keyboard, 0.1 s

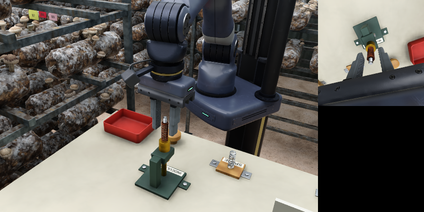R 15 344 528, 0 100 0, -81 -1 59, 34. Camera 492, 0 49 87, 100 -1 0

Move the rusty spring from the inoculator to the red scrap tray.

-
